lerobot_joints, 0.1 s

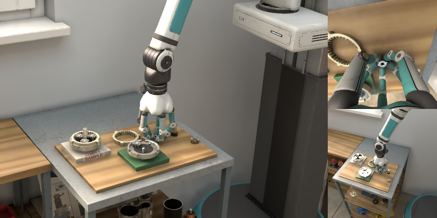R joints -11 55 100 0 24 -112, 568 97 27, 0 0 -100, -53 85 0, 24, tips 0 -19 147, 19 -7 146, 12 17 147, -12 17 146, -19 -6 147. Torso joints 777. Camera 1293 1396 812, -45 -78 -42, -87 48 4
{"j1.pos": -10.6, "j2.pos": 55.4, "j3.pos": 100.3, "j4.pos": 0.3, "j5.pos": 24.0, "j6.pos": -111.5, "grip.pos": 15, "thumb_x.pos": 0.0, "thumb_y.pos": -19.0, "thumb_z.pos": 146.7, "index_x.pos": 19.1, "index_y.pos": -6.6, "index_z.pos": 146.2, "middle_x.pos": 12.1, "middle_y.pos": 16.6, "middle_z.pos": 146.6, "ring_x.pos": -11.9, "ring_y.pos": 16.5, "ring_z.pos": 146.3, "little_x.pos": -18.9, "little_y.pos": -6.2, "little_z.pos": 146.8, "t1.pos": 776.7}

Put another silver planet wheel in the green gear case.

{"j1.pos": -11.0, "j2.pos": 54.3, "j3.pos": 100.0, "j4.pos": 0.2, "j5.pos": 25.5, "j6.pos": -111.5, "grip.pos": 5, "thumb_x.pos": 0.0, "thumb_y.pos": -16.1, "thumb_z.pos": 145.4, "index_x.pos": 15.7, "index_y.pos": -5.4, "index_z.pos": 143.8, "middle_x.pos": 9.4, "middle_y.pos": 12.9, "middle_z.pos": 144.1, "ring_x.pos": -10.0, "ring_y.pos": 13.5, "ring_z.pos": 143.9, "little_x.pos": -15.0, "little_y.pos": -5.1, "little_z.pos": 144.2, "t1.pos": 776.7}
